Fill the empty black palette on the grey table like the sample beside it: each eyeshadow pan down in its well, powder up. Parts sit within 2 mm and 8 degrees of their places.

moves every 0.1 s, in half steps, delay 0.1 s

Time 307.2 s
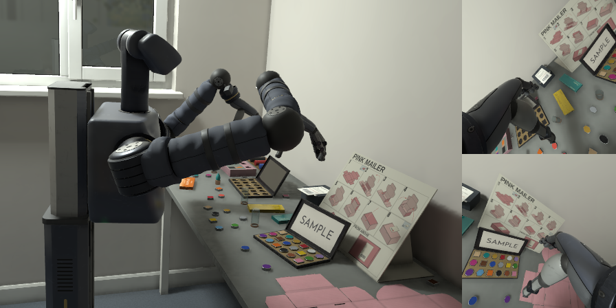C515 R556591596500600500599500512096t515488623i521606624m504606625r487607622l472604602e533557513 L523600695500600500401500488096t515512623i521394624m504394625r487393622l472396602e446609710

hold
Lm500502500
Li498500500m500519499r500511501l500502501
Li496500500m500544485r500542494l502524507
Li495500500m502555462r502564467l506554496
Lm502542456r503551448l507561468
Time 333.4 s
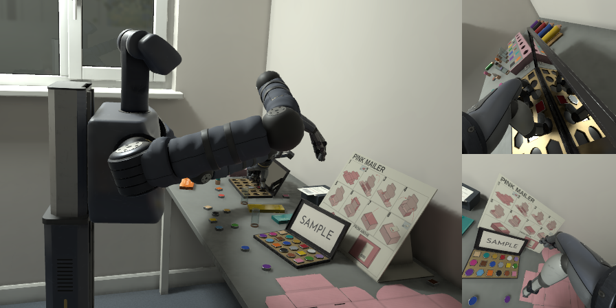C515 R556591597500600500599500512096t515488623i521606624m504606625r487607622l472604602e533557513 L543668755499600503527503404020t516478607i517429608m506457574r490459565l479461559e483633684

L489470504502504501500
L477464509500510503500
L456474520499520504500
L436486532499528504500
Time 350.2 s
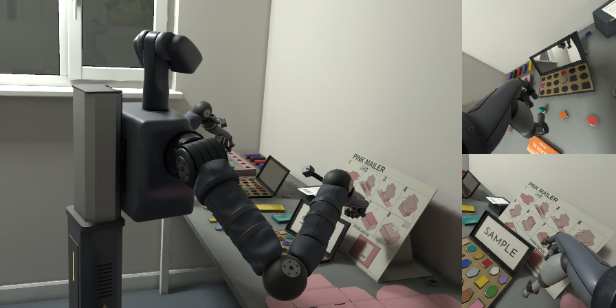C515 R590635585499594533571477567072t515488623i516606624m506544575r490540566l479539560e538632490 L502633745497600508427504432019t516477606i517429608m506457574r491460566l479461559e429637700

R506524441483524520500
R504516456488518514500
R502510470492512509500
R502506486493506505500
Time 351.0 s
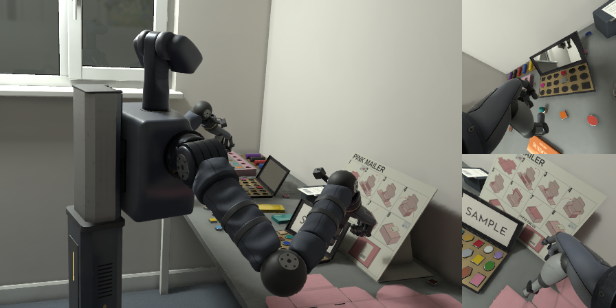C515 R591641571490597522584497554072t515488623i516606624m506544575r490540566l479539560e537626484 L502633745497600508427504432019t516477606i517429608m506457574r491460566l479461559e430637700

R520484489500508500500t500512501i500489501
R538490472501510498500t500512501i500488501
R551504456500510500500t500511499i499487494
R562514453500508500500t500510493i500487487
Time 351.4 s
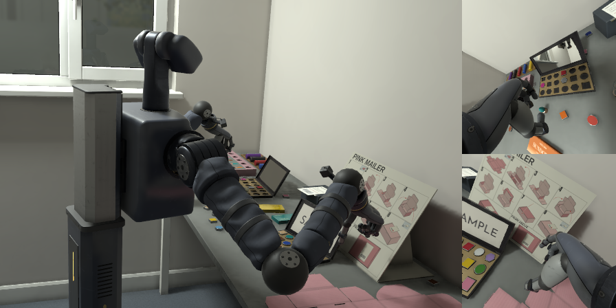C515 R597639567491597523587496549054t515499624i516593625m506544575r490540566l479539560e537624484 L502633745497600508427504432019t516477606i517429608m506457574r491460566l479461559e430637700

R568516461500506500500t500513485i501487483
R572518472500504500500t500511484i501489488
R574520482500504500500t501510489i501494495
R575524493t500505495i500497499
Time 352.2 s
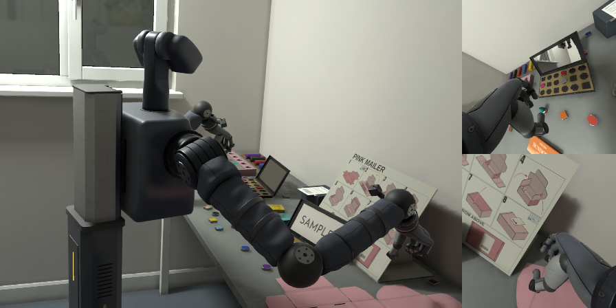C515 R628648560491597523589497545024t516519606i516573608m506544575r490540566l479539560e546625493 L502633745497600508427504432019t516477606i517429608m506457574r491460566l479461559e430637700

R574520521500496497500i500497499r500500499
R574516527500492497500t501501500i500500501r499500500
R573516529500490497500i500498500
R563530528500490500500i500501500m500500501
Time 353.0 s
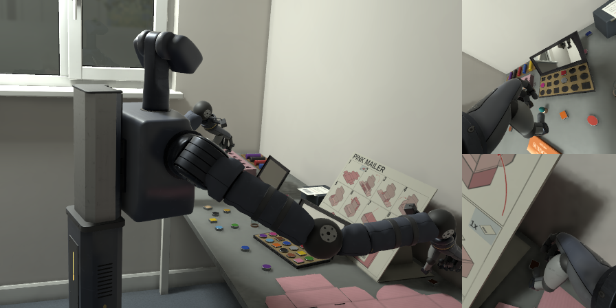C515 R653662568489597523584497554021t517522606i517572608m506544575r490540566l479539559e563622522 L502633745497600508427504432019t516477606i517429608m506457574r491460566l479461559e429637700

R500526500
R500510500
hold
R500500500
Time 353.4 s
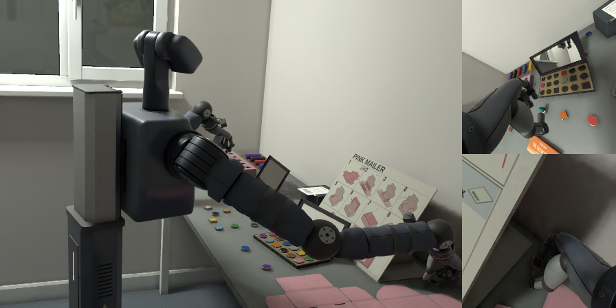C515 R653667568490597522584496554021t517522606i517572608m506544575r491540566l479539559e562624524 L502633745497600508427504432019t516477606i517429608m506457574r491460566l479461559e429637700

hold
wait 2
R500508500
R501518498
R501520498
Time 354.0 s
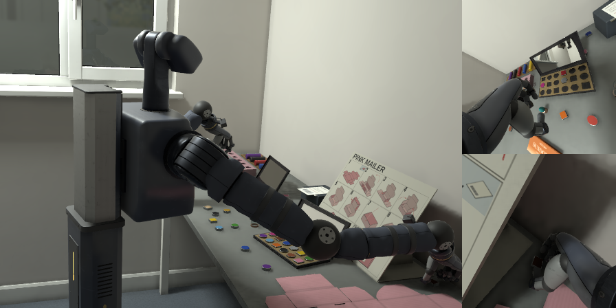C515 R653669568490597522584496554021t517522606i517572608m506544575r491540566l479539559e562624524 L501633745497600508427504432019t516477606i517429608m506457574r491460566l479461559e430637700

R500514500
R500506500
R500502500
hold
hold
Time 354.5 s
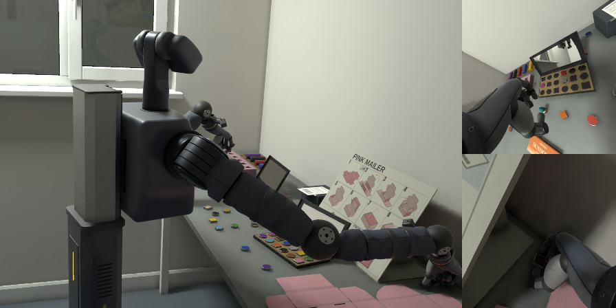C515 R653671568490597523584496554022t517522606i517572608m506544575r491540566l479539559e562624526 L501633745497600508427504432019t516477606i517429608m506457574r491460566l479461559e430637700

Rt500505500i500495500
hold
Ri501495500
Ri501495500
Ri501495500
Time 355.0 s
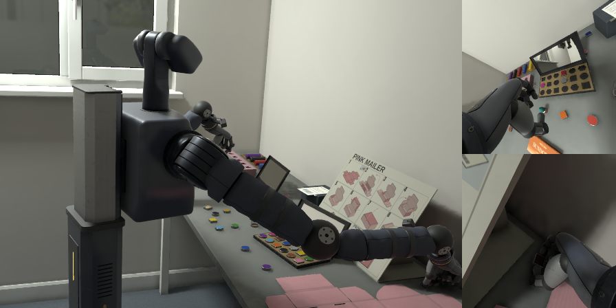C515 R653671568490597522584496554015t517526606i517567608m506544575r491540566l479539559e562624526 L502633745497600508427504432019t516477606i517429608m506457574r491460566l479461559e430637700

Rt500502501i500495500
Rt500503501i500495500
Rt500499500i500499499
Rt500500499i500499499m500500498r499500499l500501499
Rm500500497r499500498l500501498
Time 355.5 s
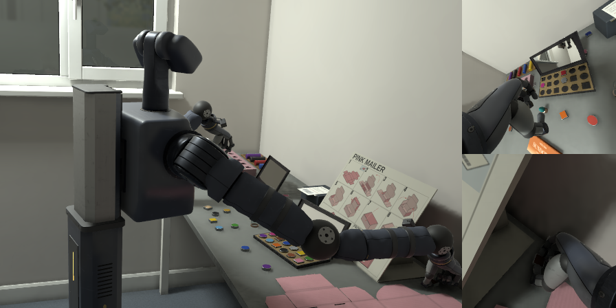C515 R653671568490597522584496554012t517527606i518563608m506544574r491540566l479539559e562624526 L501633745497600508427504432019t516477606i517429608m506457574r491460566l479461559e430637700

Rt500502499i500498499r500500497
Rt500502500m500500498r500501498l500500498
Rm500500498
hold
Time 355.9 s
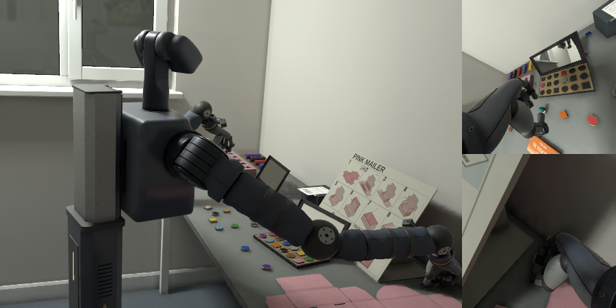C515 R653671568490597522584496554011t517528606i518563608m506544571r490541563l478540557e562624526 L501633745497600508427504432019t516477606i517429608m506457574r491460566l479461559e430637700

Rr500500499
hold
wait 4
R500490500 L493494486500504500500t500502500i500499500
R498476499 L486492467500512500500
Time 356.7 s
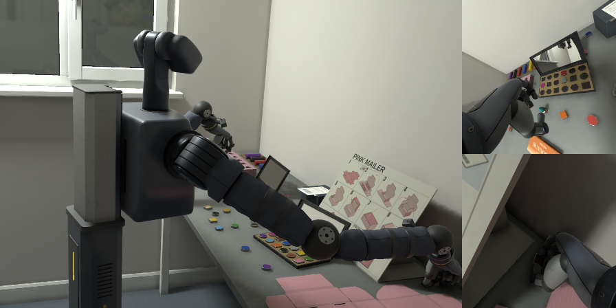C515 R653671568490597522584496554011t517528606i518563608m506544570r490541562l478540556e562624526 L501633745497600508426504432019t516477606i517429608m506457574r491460566l479461559e430637700

R489454491500504500500 L476510439498520499500
R476442482498508499500 L467530419498526499500
R456444465497518497500 L467534406497530500500
R438454452496526499500 L470530403496532499500
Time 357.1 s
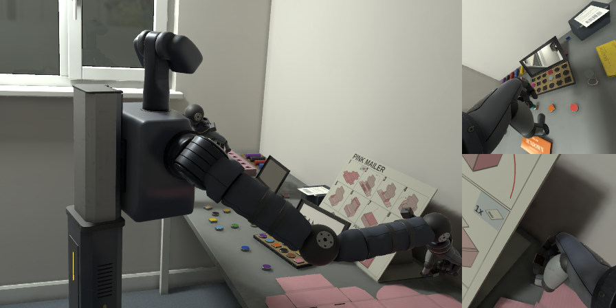C515 R650661566492597522586496550011t517528606i518563608m506544570r490541562l478540556e560625519 L496636731499600508417504445022t516479606i517428608m506457574r491460566l479461559e422641695

R429454444496530499500 L470530403496534499500
R432446444496532499500 L463534405497532500500
R432442444496534499500 L459530404497530500500e450530441
R432444444494534500500 L459522407497528500500e456528441
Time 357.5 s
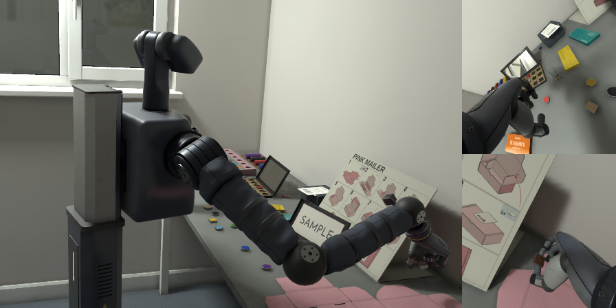C515 R636651554498598520596496529011t517528606i518563608m506544570r490541562l478540556e549626498 L489643710502600506406504466022t516479606i517428608m506457574r491460566l479461559e411648685

R432446444494534500500 L469530429497520500500e460522445
R432448444494534500500 L480542456497512500500e463520447
R432446447494532500500 L490532481
R432444450496530502500 L497512495
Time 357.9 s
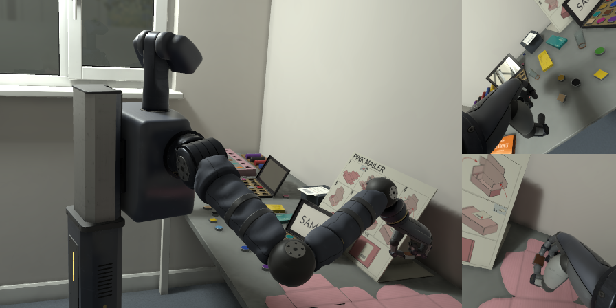C515 R621639542504599515600496504011t517528606i518563608m506544570r490541562l478540556e540619482 L483650697503600505402504478022t516479606i517428608m506457574r491460566l479461559e402653673

R444462457496526502500
R458486466496520502500
R476500479497510503500
hold
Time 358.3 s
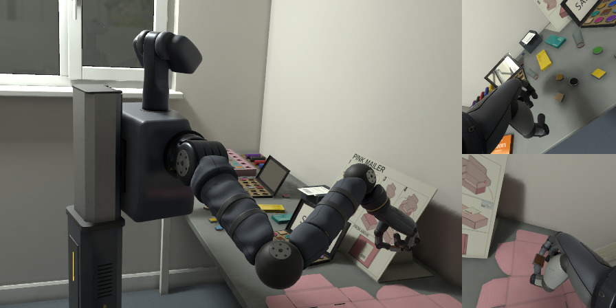C515 R610633534506599512599495488011t517528606i518563608m506544570r490541562l478540556e533617476 L482650697503600504402503478022t516479606i517428608m506457574r491460566l479461559e401654671

hold
hold
B500500501
B498500507
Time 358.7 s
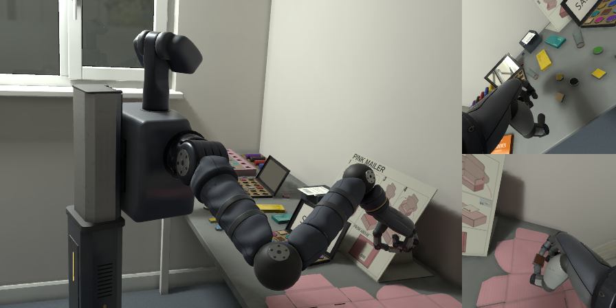C515 R610633534505599512599496487011t517528606i518563608m506544570r490541562l478540556e532618476 L482650697502600504402503478022t516479606i517428608m506457574r491460566l479461559e401654671

B495500515
B493500525
R499498502 L496500502 B491500533
B489500541
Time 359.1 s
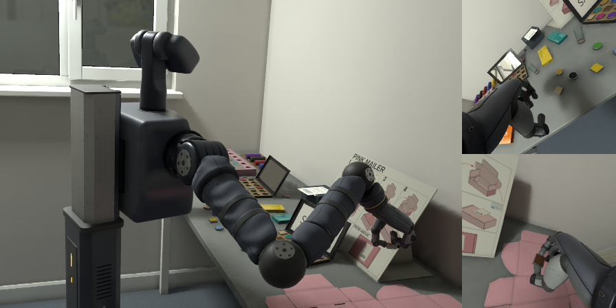C515 R610633541504599512600497493011t517528606i518563608m506544570r490541562l478540556e535618479 L474650697502600505404503473022t516479606i517428608m506457574r491460566l479461559e396654669

R500500503 B486499548
B484499555
B482499560
B481499565
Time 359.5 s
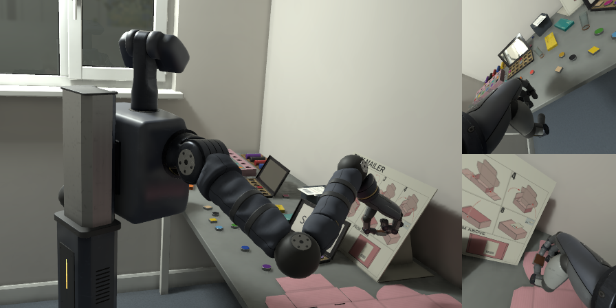C515 R609633563502599513600497508011t517528606i518563608m506544570r490541562l478540556e544618489 L451651697502600505409503459022t516479606i517428608m506457574r491460566l479461559e378654657

R499500502 L498500499 B480499571
B479498576
B477498580
B476498581
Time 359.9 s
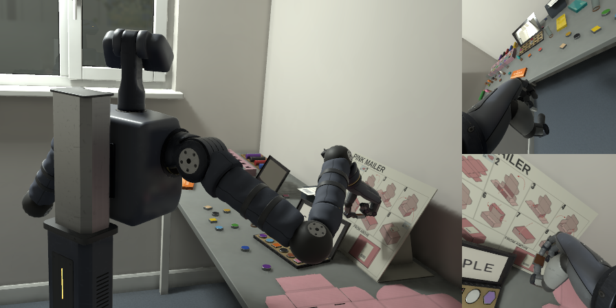C515 R601633594500599513596497529011t517528606i518563608m506544570r490541562l478540556e553618506 L418651690500600505420503440022t516479606i517428608m506457574r491460566l479461559e357654636

B476498581
B476498583
L500500500 B476498583
B477498582
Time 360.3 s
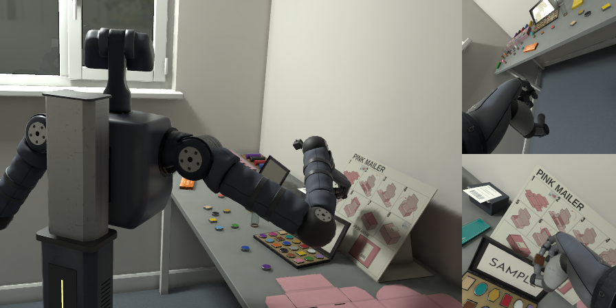C515 R584633625497599512586497552011t517528606i518563608m506544570r490541562l478540556e560618528 L383651673499600505437503422022t516479606i517428608m506457574r491460566l479461559e337654606

B477498580
B478498578
B479498574
B480498569
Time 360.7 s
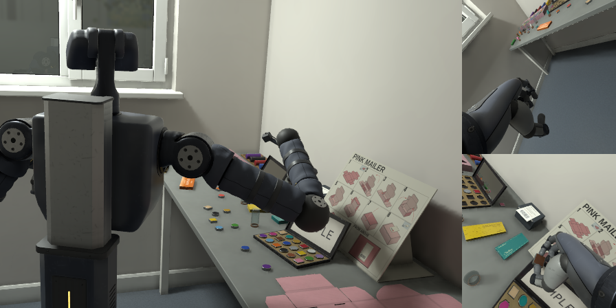C515 R561633650494599511571497571011t517528606i518563608m506544570r490541562l478540556e560618551 L354651649498600505457504410022t516479606i517428608m506457574r491460566l479461559e326654573

B482498563
B484498557
L502500501 B485499551
B487499544
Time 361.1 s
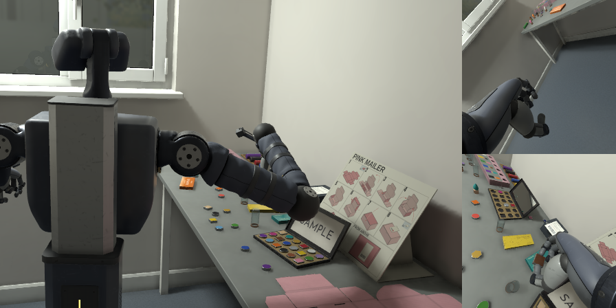C515 R540633666492599510556497582011t517528606i518563608m506544570r490541562l478540556e557618569 L337651626497600504475504403022t516479606i517428608m506457574r491460566l479461559e322654544

R501500498 L502498501 B489499537
R503500500 B492499530
B494499521
R503500500 B497499513
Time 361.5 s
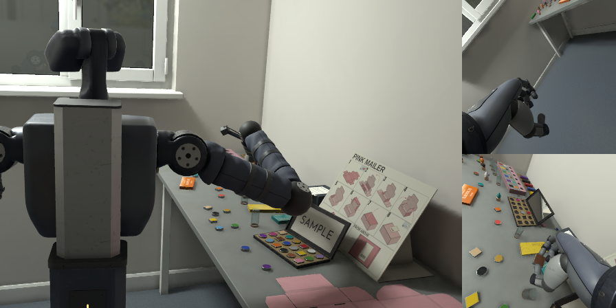C515 R527633672491599509548496588011t517528606i518563608m506544570r490541562l478540556e553618578 L329650612497600504485504401022t516479606i517428608m506457574r491460566l479461559e323654528

L502500501
B505499502
B511499502
B518499505
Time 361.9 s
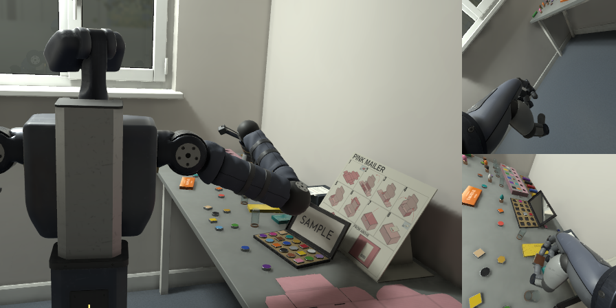C515 R526633673491599509547496588011t517528606i518563608m506544570r490541562l478540556e553618580 L328650612497600504486504401022t516479606i517428608m506457574r491460566l479461559e323654526

L499502504 B525499508
B532500511
B537500513
B543500513
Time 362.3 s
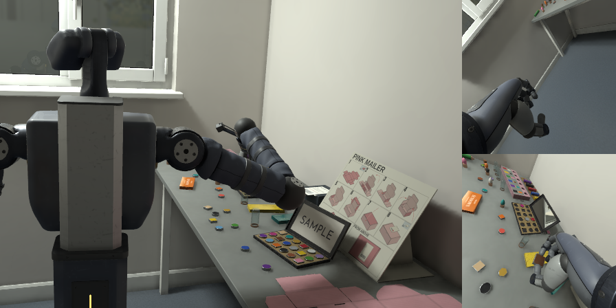C515 R523633685490599509546496589011t517528606i518563608m506544570r490541562l478540556e550618591 L325650623497600504487504401022t516479606i517428608m506457574r491460566l479461559e321654536

B549501513
B554501515
B558501514
B562501512
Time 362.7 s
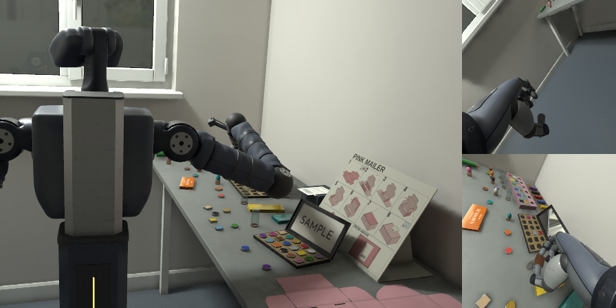C515 R515633709490599509544496590011t517528606i518563608m506544570r490541562l478540556e545618614 L319650641497600504489503401022t516479606i517428608m506457574r491460566l479461559e317654553

B566502514
B569502514
B571502512
B573502510
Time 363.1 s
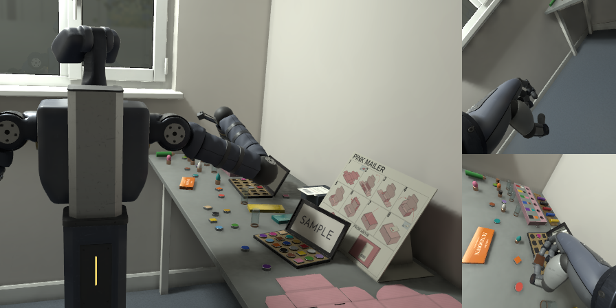C515 R502633740490599508541496591011t517528606i518563608m506544570r490541562l478540556e536618645 L309650666497600504493503400022t516479606i517428608m506457574r491460566l479461559e311654577

B574502511
B574502510
B573502509
B573501508
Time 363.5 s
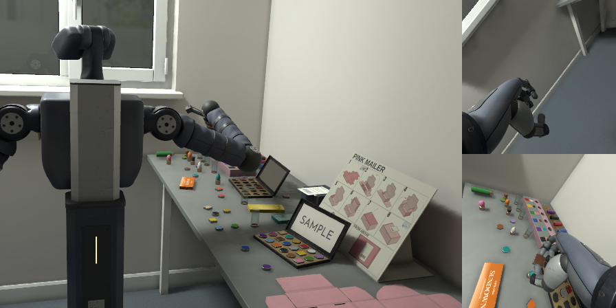C515 R488633773490599508538497593011t517528606i518563608m506544570r490541562l478540556e525618679 L298650692496600504496503400022t516479606i517428608m506457574r491460566l479461559e302654603

B571501508
B569501508
B565501509
B562501507
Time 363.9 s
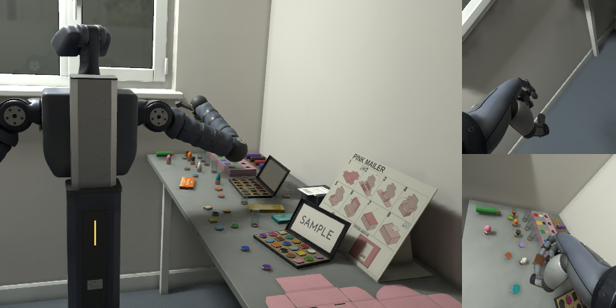C515 R474633804490599507535497594011t517528606i518563608m506544570r490541562l478540556e514618712 L286650718496600503499503400022t516479606i517428608m506457574r491460566l479461559e293654629

B558501507
B554501506
B548501506
B543501505
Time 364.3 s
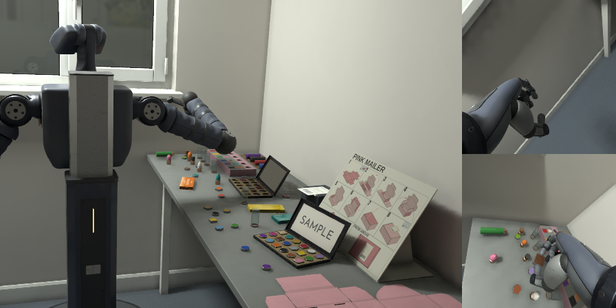C515 R462633829489599507533497594011t517528606i518563608m506544570r490541562l478540556e504618739 L276651738496600503501503400022t516479606i517428608m506457574r491460566l479461559e285654651

B537501504
B531501502
B524501502
B517501501
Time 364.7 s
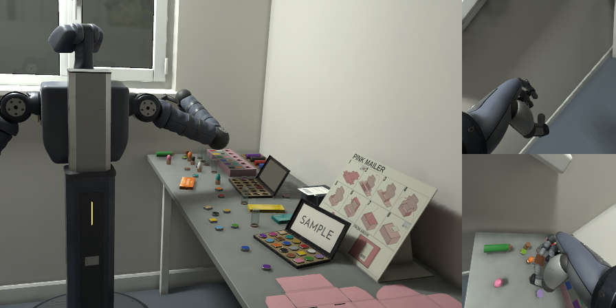C515 R455633845489599507531497595011t517528606i518563608m506544570r490541562l478540556e497618756 L270651751496600503503503400022t516479606i517428608m506457574r491460566l479461559e280654664

B510500500
hold
B500500497
B500500491
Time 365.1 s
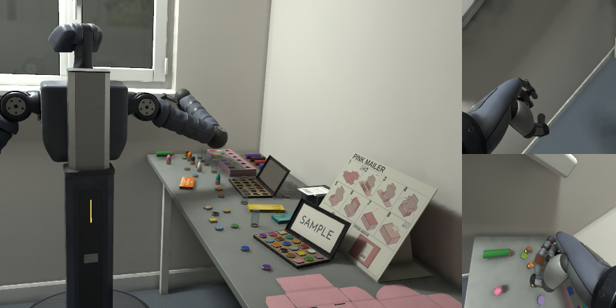C515 R454633848489599507532497595011t517528606i518563608m506544570r490541562l478540556e495618760 L269651755496600503502503400022t516479606i517428608m506457574r491460566l479461559e278654669

B500500482
B500500474
R503502500500502500500 L502500501 B500500466
R503500497 B500500458
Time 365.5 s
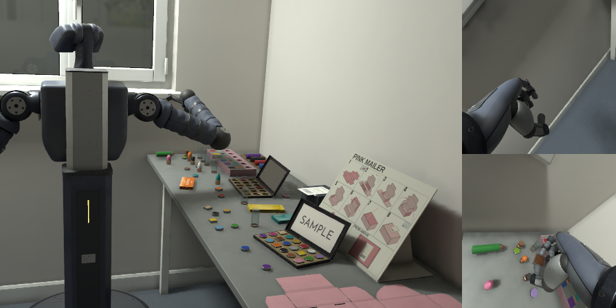C515 R463633843490599508538497593011t517528606i518563608m506544570r490541562l478540556e499618754 L273651761496600504496503400022t516479606i517428608m506457574r491460566l479461559e277654674

B500500451
R501500498 B500500445
L502500501 B500501440
B500501434
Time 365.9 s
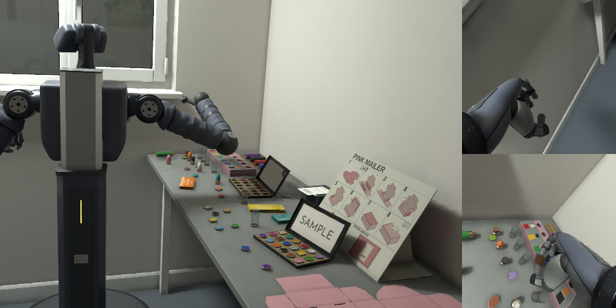C515 R485633828491599509552496585011t517528606i518563608m506544570r490541562l478540556e506618737 L284651776497600504481503402022t516479606i517428608m506457574r491460566l479461559e275654689

R501498498 B500501429
L500498500500502500500 B500501425
R501500498 B500501422
L500500500 B500501419
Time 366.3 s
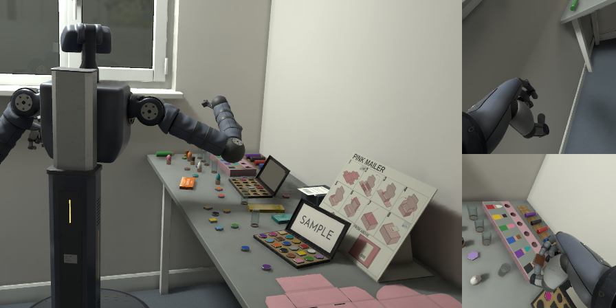C515 R511633802493599511569496572011t517528606i518563608m506544570r490541562l478540556e512618709 L304650795498600505460503408022t516479606i517428608m506457574r491460566l479461559e276654711

B500501417
B500501415
B501501415
B501501415
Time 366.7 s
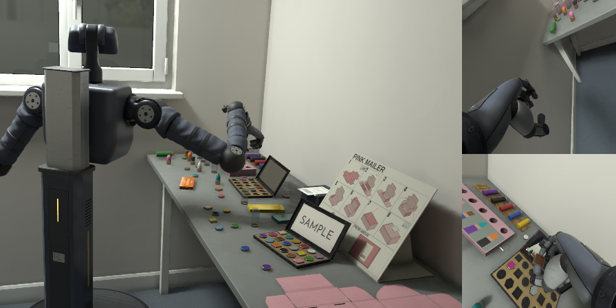C515 R533633765496599512585496553011t517528606i518563608m506544570r490541562l478540556e511618676 L331650810499600505438503421022t516479606i517428608m506457574r491460566l479461559e283654735

B500501416
B500501418
B501501421
B501501424
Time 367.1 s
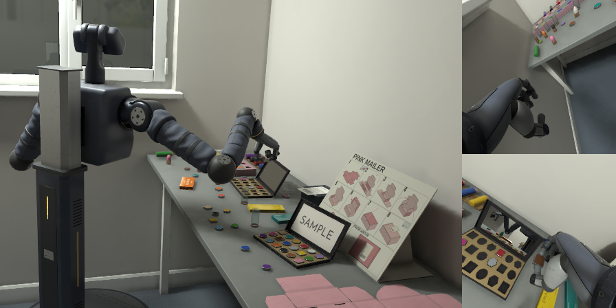C515 R546633725499599513595496531011t517528606i518563608m506544570r490541562l478540556e502619643 L361650818500600505421503439022t516479606i517428608m506457574r491460566l479461559e296654758

B500501427
B500501432
B501501438
B501501444
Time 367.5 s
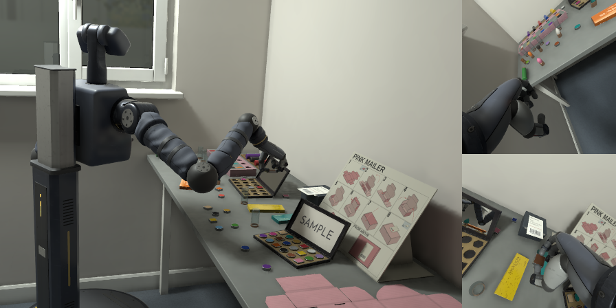C515 R549633689502599513599496510011t517528606i518563608m506544570r490541562l478540556e488619618 L388650818501600505410503457022t516479606i517428608m506457574r491460566l479461559e312654774

R500500503 B501501449
L499500502 B501501455
B501501463
L497500500 B500501470
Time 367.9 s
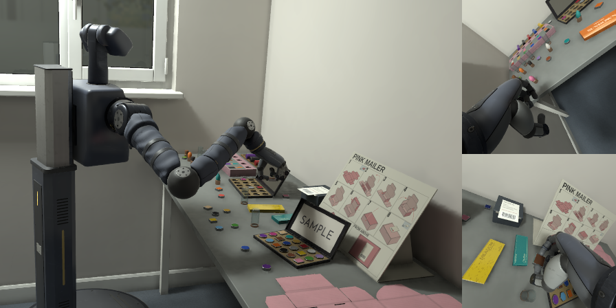C515 R546633664504599512600497495011t517528606i518563608m506544570r490541562l478540556e475618602 L406650816502600505405503470022t516479606i517428608m506457574r491460566l479461559e325654783

R500498503 B500501478
R500498503 B501501486
R500500503 L499500502500498500500 B501501494
hold
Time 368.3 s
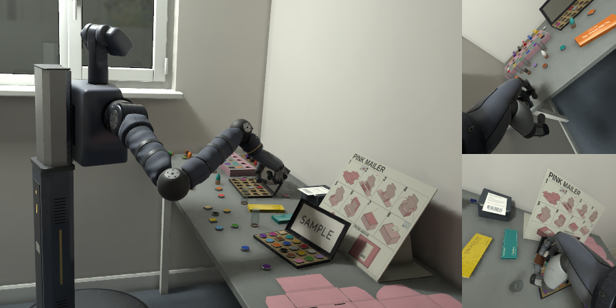C515 R544633655505599512599496490011t517528606i518563608m506544570r490541562l478540556e469618595 L412650814502600504403503476022t516479606i517428608m506457574r491460566l479461559e331654787

hold
hold
R498490517500498500500 B500500500
R496486539500496500500
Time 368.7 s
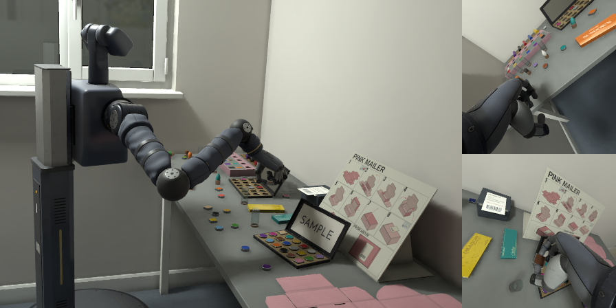C515 R544633655505599512599497489011t517528606i518563608m506544570r490541562l478540556e468618595 L413650814502600504403503475022t516479606i517428608m506457574r491460566l479461559e331654787

R492502564503494500500
R489522586503492500500
R487532597503490500500
R488532600503490500500
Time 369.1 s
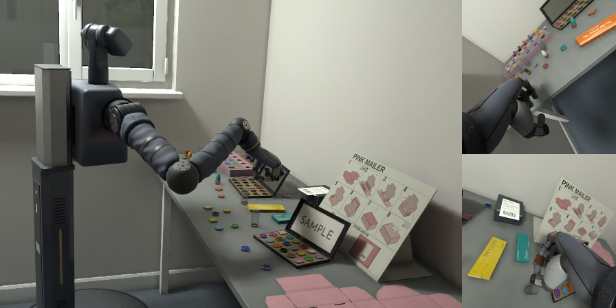C515 R543635670504599513600496494011t517528606i518563608m506544570r490541562l478540556e475614598 L413650814502600504403503475022t516479606i517428608m506457574r491460566l479461559e331654787

R486528602504490501500
R486524602506490500500
R485522603506490500500
R484522602503492500500
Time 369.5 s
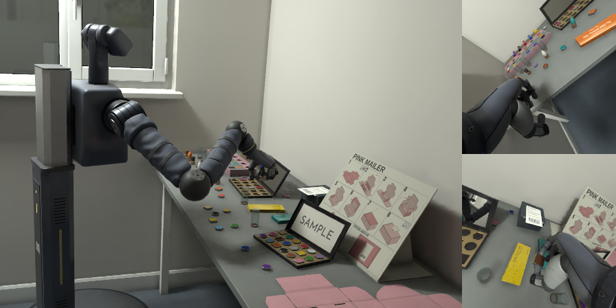C515 R540640692503599516600497502011t517528606i518563608m506544570r490541562l478540556e483623612 L413650814502600504403503475022t516479606i517428608m506457574r491460566l479461559e331654787

R486522602503492500500
R488524600503492500500
R488526600504492501500
R488526600506492500500
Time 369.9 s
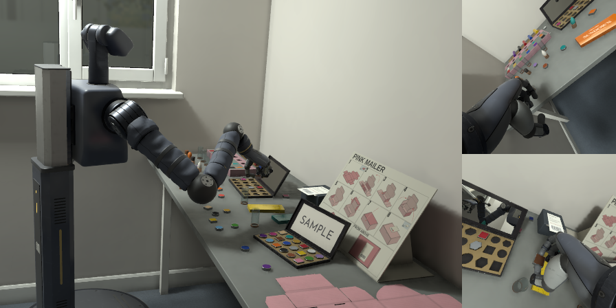C515 R537645714502598518600497507011t517528606i518563608m506544570r490541562l478540556e488632631 L413650814502600504403503475022t516479606i517428608m506457574r491460566l479461559e331654787

R489528599504492498500
R489530599503492500500
R486528599504490501500
R486526599504490501500
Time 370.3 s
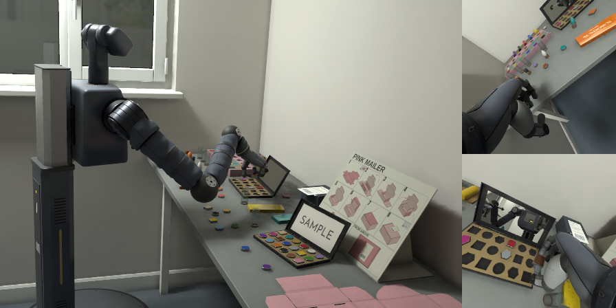C515 R535652735500598521599497514011t517528606i518563608m506544570r490541562l478540556e489637648 L413650814502600504403503475022t516479606i517428608m506457574r491460566l479461559e331654787

R488522600503490500500
R486520602504490498500e496498575
R485520600504490498500e494494574
R486524593503490500500e490494570
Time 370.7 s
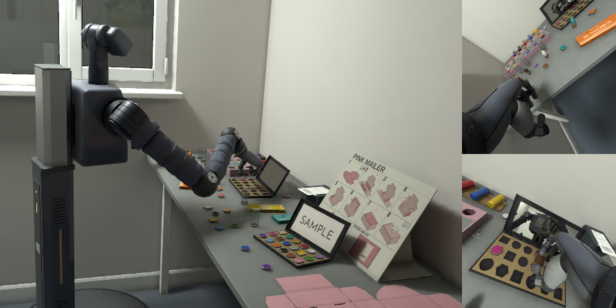C515 R532656757499597523598496521011t517528606i518563608m506544570r490541562l478540556e488638665 L413650815502600504403503475022t516479606i517428608m506457574r491460566l479461559e331654787

R488536569e487502552
R493544542503496500500
R497538516
R500524503
